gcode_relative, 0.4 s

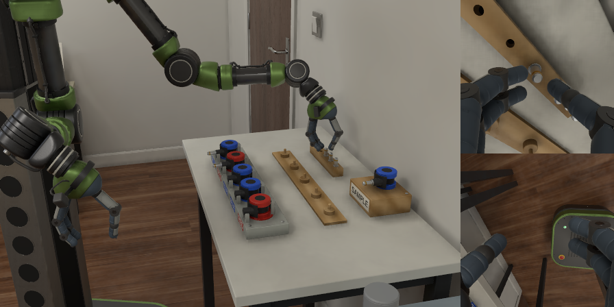R 248 -450 973, 14 1 -99, -99 -9 -14, 62, tips 0 -40 146, 12 39 147, -12 39 146. L 722 220 903, 12 -6 -99, 89 -43 14, 19, tips 0 19 145, 12 -17 147, -12 -17 147. Base. Camera 649 -1299 1510, -13 91 -39, 99 13 -3

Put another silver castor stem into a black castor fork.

T1 G91 G1 X0.0 Y0.0 Z0.0 A0.0 B0.0 C0.0 S62.4
T2 G91 G1 X0.7 Y-0.8 Z-8.6 A0.0 B0.0 C0.0 S19.2
